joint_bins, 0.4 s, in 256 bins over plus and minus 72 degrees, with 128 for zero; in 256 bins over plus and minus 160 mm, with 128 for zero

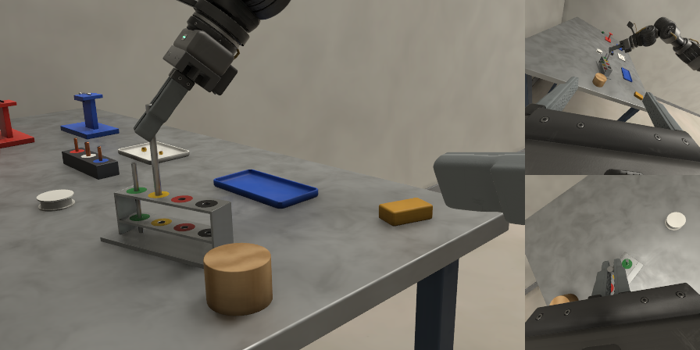R joints 96 13 -91 60 -58 -17 -61, 788 -105 143, 63 16 -76, 25 -97 0, 7. L joints 31 58 -3 111 -57 20 -95, 543 301 221, 48 -86 -20, -81 -52 27, 110. Torso joints 679. Camera 674 528 271, -2 -96 -29, -100 4 -4

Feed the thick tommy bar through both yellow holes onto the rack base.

125 128 127 129 131 126 127 0 128 128 128 128 128 128 128 255 128
